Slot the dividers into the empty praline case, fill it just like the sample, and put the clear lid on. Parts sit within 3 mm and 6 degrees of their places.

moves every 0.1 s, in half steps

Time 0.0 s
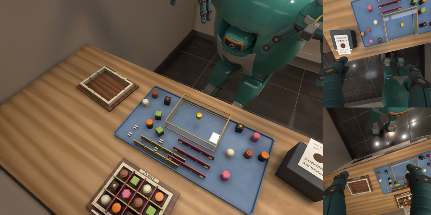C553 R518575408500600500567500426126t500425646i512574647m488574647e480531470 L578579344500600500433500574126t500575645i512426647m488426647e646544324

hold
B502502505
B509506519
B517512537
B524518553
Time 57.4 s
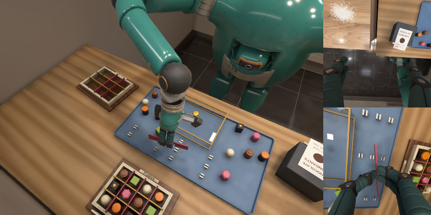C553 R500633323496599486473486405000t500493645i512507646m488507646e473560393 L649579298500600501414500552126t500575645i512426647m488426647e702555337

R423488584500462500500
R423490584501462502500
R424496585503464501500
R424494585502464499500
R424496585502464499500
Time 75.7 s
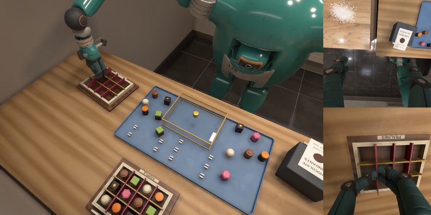C553 R429640401506600493580490440000t500492645i512507646m488507646e463562466 L649579298500600500414500552126t500575645i512426647m488426647e702555338

R500500500
R500496500
R500490500
R500488500
R500492500
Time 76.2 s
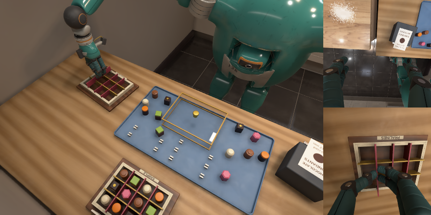C553 R429638401506600493580490440000t500492645i512507646m488507646e463562466 L649579298500600500414500552126t500575645i512426647m488426647e702555338

R500496500
hold
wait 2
R500500500499502503500
hold
R500500500497502504500
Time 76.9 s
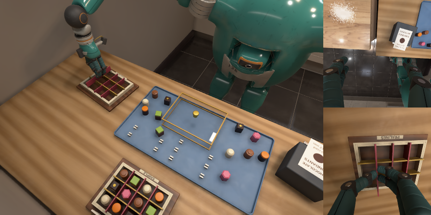C553 R429638401505600492579491440000t500492645i512507646m488507646e463562467 L649579298500600500414500552126t500575645i512426647m488426647e702555338

R500500500496502502500
R501504502
R500508500
R500510500
R500512500
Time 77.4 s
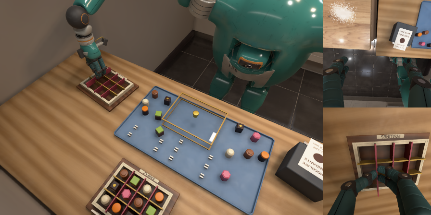C553 R429639401504599490579491439000t500492645i512507646m488507646e464562467 L649579298500600500414500552126t500575645i512426647m488426647e702555338

R500512500
R500510500
R500506500
hold
hold
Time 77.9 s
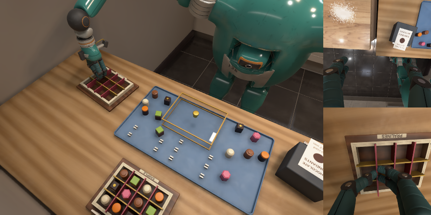C553 R429641401504599490579491439000t500492645i512507646m488507646e463562467 L649579298500600500414500552126t500575645i512426647m488426647e702555338

hold
Ri500486493
Rt500513494i500489495m500489495
Rt500504498i500496498m500496498
Rt500499500i500501500m500501500
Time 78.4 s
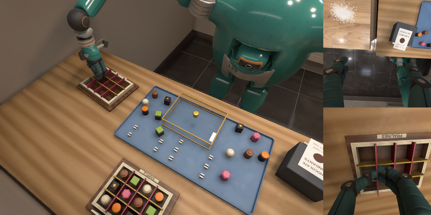C553 R429641401504599491579491439000t500492645i512507646m488507646e463562467 L649579298500600500414500552126t500575645i512426647m488426647e702555338

Rt500498500i500502500m500502500
Rt500497500i500503500m500503500
Rt500496500i500504500m500504500
Rt500495500i500505500m500505500
Rt500496500
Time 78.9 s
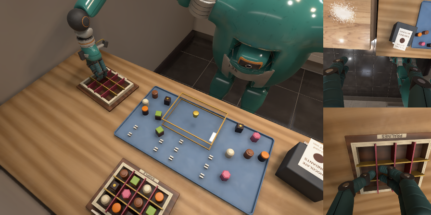C553 R429641401504599490579491439008t500487645i512512646m488512646e463562467 L649579298500600500414500552126t500575645i512426647m488426647e702555338

Rt500497500m500503500
hold
hold
hold
R500488500t500491500i500509500m500509500
R504474498500502500500t500490500i500511500m500510500
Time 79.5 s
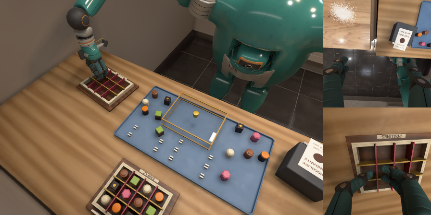C553 R429639401504599490579491439021t500480645i512518646m488518646e464562467 L649579298500600500414500552126t500575645i512426647m488426647e702555338

R526466488501506502500m500509500
R551464477501512502500
R577470465503518501500
R592476456502522499500
R599482452502524499500
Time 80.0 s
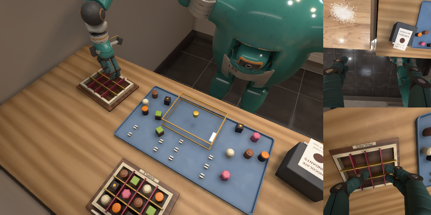C553 R447631393502600491569492428034t500474645i512525646m488525646e464560468 L649579298500600500414500552126t500575645i512426647m488426647e702555338

R600486454502526499500
R602490453502526499500
R602492453502526499500
R602492453502524499500
R602494453502524499500e483500432
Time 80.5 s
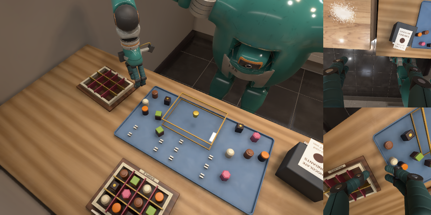C553 R474629380500600493551494414034t500474645i512525646m488525646e461562458 L649579298500600500414500552126t500575645i512426647m488426647e702555338

R601496451502526499500e484500417
R601496451502526499500
R602498453504526498500
R602498453502526499500
R602500453502526499500
